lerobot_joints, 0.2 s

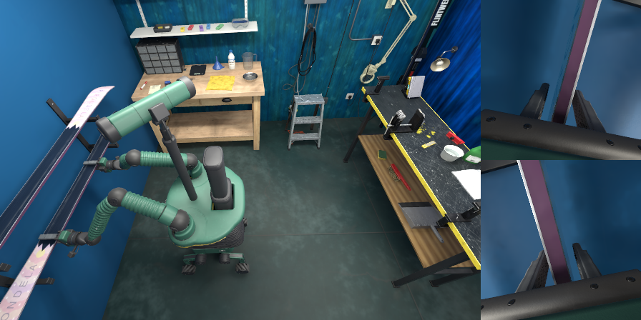R joints -21 57 -37 97 0 -59 121, 779 -253 57, 100 -2 0, 0 0 -100, 42. L joints -18 57 -34 95 -4 -58 120, 789 247 57, 100 -2 1, -1 0 100, 42. Torso joints 521. Base. Camera -303 685 1176, 3 -64 -77, -100 1 -5
{"right_j1.pos": -21.0, "right_j2.pos": 56.9, "right_j3.pos": -37.5, "right_j4.pos": 97.4, "right_j5.pos": -0.4, "right_j6.pos": -58.7, "right_j7.pos": 120.9, "right_grip.pos": 38, "left_j1.pos": -17.8, "left_j2.pos": 56.8, "left_j3.pos": -34.2, "left_j4.pos": 94.6, "left_j5.pos": -3.6, "left_j6.pos": -58.4, "left_j7.pos": 120.0, "left_grip.pos": 38, "t1.pos": 521.4, "forward.pos": 0.0, "left.pos": 0.0, "turn_left.pos": 0.0}

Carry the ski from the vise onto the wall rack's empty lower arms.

{"right_j1.pos": -21.0, "right_j2.pos": 57.0, "right_j3.pos": -37.5, "right_j4.pos": 97.4, "right_j5.pos": -0.5, "right_j6.pos": -58.7, "right_j7.pos": 120.9, "right_grip.pos": 38, "left_j1.pos": -17.8, "left_j2.pos": 56.8, "left_j3.pos": -34.1, "left_j4.pos": 94.7, "left_j5.pos": -3.6, "left_j6.pos": -58.6, "left_j7.pos": 120.0, "left_grip.pos": 38, "t1.pos": 521.2, "forward.pos": 0.0, "left.pos": -0.1, "turn_left.pos": 0.0}
